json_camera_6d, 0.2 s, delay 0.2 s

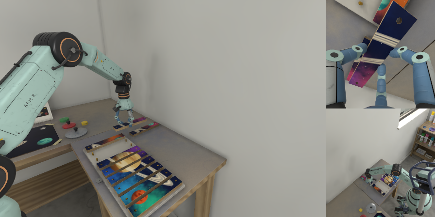R -207 81 914, 2 93 36, -66 -25 70, 42, tips 0 -36 147, 19 16 145, -22 15 145. Base. Camera 485, -1 -93 -37
{"arm": {"position": [-0.207, 0.081, 0.914], "rotation": [-0.747, 0.251, -0.616, -0.665, -0.254, 0.703], "gripper": 0.042, "thumb": [0.000, -0.036, 0.147], "index": [0.019, 0.016, 0.145], "middle": [-0.022, 0.015, 0.145]}, "base": [0.000, 0.000, 0.000]}

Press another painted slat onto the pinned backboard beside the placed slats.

{"arm": {"position": [-0.228, 0.118, 0.818], "rotation": [-0.752, 0.248, -0.611, -0.659, -0.249, 0.710], "gripper": 0.027, "thumb": [0.000, -0.026, 0.144], "index": [0.016, 0.009, 0.143], "middle": [-0.018, 0.010, 0.143]}, "base": [0.000, 0.000, 0.000]}
